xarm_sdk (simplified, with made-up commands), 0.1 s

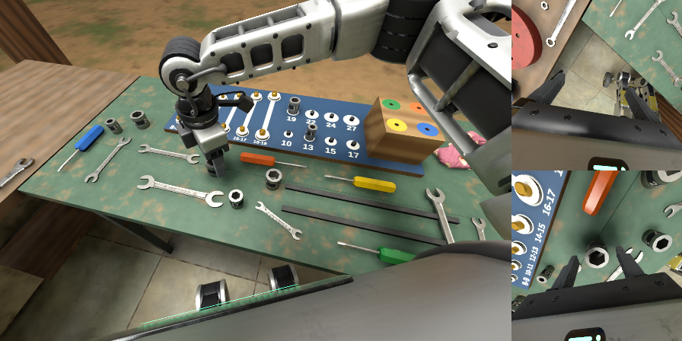R 395 24 44, 0 0 -100, -94 -33 0, 68. L 328 406 216, 0 0 -100, 0 -100 0, 110. Base. Head -12 55. Camera 110 -15 388, 56 -12 -82, -21 -98 0
right.set_servo_cartesian([395.3, 23.8, 43.8, -179.8, -0.2, -70.5])
right.set_gripper_position(526)
left.set_servo_cartesian([327.8, 406.4, 215.7, 180.0, 0.0, 0.0])
left.set_gripper_position(850)
base.move(0.0, 0.0, 0.0)
head.move(-12.0, 55.1)

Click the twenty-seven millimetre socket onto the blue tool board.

right.set_servo_cartesian([395.2, 23.9, 28.7, -179.7, -0.1, -70.5])
